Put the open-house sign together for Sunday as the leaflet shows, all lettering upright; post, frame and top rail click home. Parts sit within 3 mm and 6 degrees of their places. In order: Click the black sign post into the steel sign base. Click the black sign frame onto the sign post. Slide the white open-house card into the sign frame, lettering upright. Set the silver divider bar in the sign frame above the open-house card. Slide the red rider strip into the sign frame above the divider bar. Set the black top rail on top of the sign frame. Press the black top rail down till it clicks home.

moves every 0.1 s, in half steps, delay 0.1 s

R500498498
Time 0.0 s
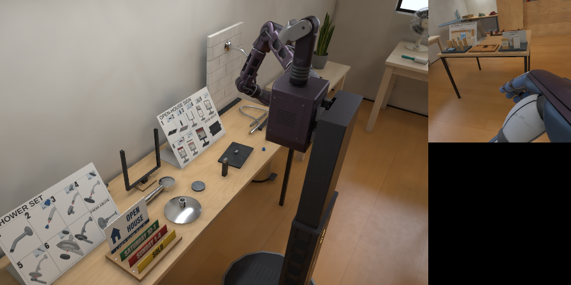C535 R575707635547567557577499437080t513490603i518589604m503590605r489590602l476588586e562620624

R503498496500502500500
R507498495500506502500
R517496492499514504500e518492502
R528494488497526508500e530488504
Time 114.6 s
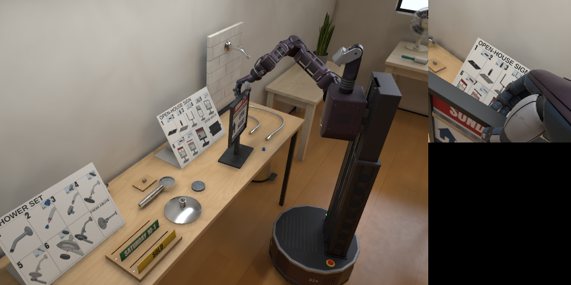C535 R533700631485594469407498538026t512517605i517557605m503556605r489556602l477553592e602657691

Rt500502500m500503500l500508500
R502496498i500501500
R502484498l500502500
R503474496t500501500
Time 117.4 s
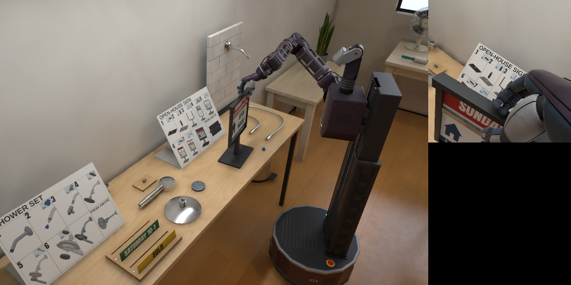C535 R538696628482594471408494538026t513520604i517558605m504558606r489559603l477561592e604654690

hold
hold
R498502498
R498496498
R498494498
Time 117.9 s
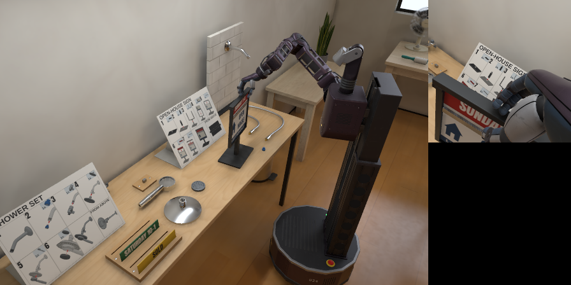C535 R538696628482594471408495538026t513520604i517558605m504558606r489561604l477561592e604654690

Rr501501499
Rr501498498
Rr501497499
hold
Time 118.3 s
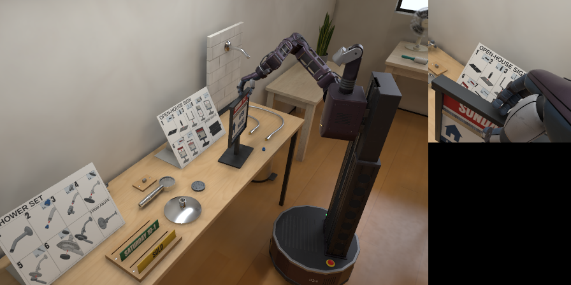C535 R538695628483594470408495538026t513520604i517558605m504558606r489560602l477561592e605654690

Rr500499500
R494500503500500498500
R483498510499500496500
R478504513499500496500
R480516511
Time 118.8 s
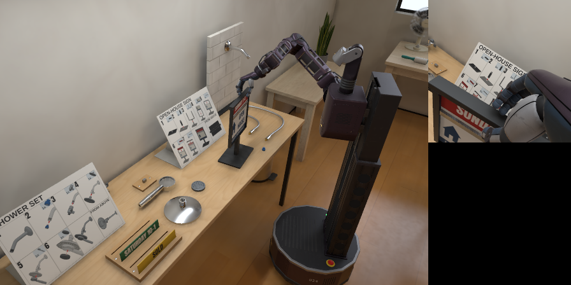C535 R535695630485594470407497538026t513520604i517558605m504558606r489559602l477561592e604655691

R489522505
R498524498
R501516496
R502506498
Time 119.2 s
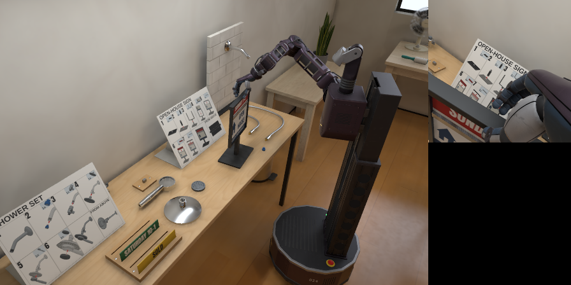C535 R533700631485594469407498538026t513520604i517558605m504558606r489559602l477561592e602658691

hold
Rt500502500i500498500m500497499r500497500l500497500
Rt500505500i500495500m500494499r500495500l500495500
Rr500495500l500495500
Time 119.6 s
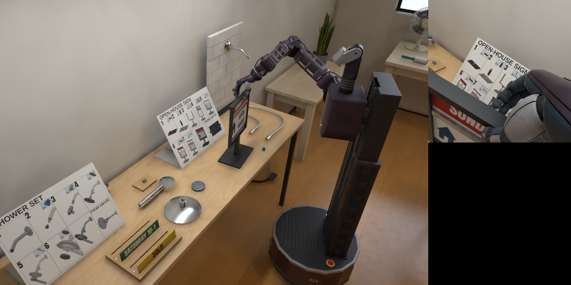C535 R533701631485594470407497538024t513521604i517557605m504557605r489558602l477559592e602658692

Rt499500500i500495500m500495500r500494500l500494500
Rt500502500i500499500m499500500r500494500l500494500
Rt501512497i500495498m500499499
Rt502521493i500492497m500497498r500497499
